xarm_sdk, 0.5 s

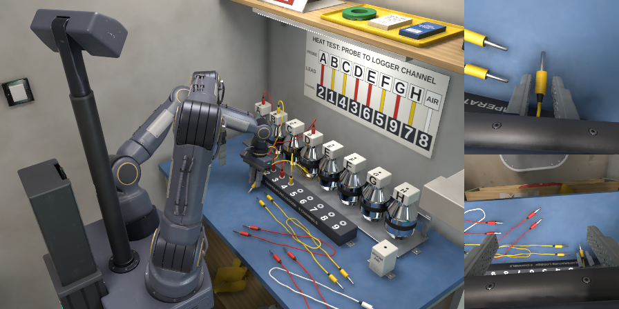R 307 33 346, 0 0 -100, 0 100 0, 110. L 565 178 36, -19 -3 -98, -15 99 0, 25. Base. Camera -215 -931 1030, 44 72 -54, 83 -55 -5
right.set_servo_cartesian([306.9, 32.6, 346.1, -179.9, -0.1, -180.0])
right.set_gripper_position(850)
left.set_servo_cartesian([564.7, 178.1, 36.5, 180.0, -11.2, -171.6])
left.set_gripper_position(194)
base.move(0.0, 0.0, 0.0)

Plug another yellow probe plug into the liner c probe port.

right.set_servo_cartesian([307.0, 32.6, 346.0, -179.9, -0.2, -180.0])
left.set_servo_cartesian([564.7, 177.9, 36.5, 179.9, -11.2, -171.6])
left.set_gripper_position(1)
